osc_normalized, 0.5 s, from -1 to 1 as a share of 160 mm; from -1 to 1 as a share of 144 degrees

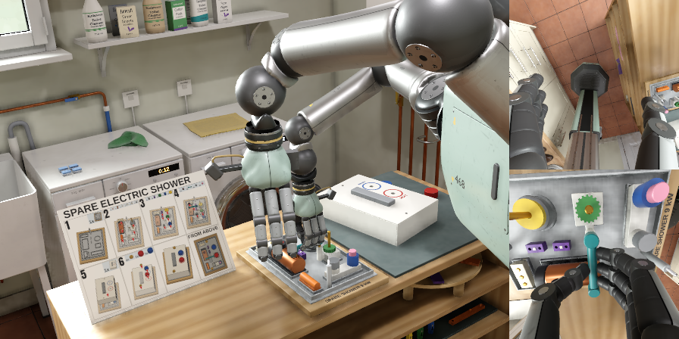R 311 -533 108, -2 6 -100, -41 91 6, 6, tips 0 -14 144, 23 11 146, 0 10 147, -23 9 147. L 483 -28 440, 0 0 -100, 0 -100 0, 126, tips 0 76 145, 23 -74 147, 0 -74 147, -23 -74 147. Base. Camera 603 825 903, -11 -92 -38, -99 15 -6

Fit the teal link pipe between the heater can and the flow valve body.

[0.003, 0.012, -0.028, 0.004, 0.007, 0.014, 1.00, 0.000, 0.000, 0.000, 0.000, 0.000, 0.000, 0.000, 0.000, 0.000, 0.000, 0.000, 0.000, 0.002, 0.000, -0.001, 0.000, 0.000, 0.000, -1.00, 0.000, 0.000, 0.000, 0.000, 0.000, 0.000, 0.000, 0.000, 0.000, 0.000, 0.000, 0.000, 0.000, 0.000, 0.000]
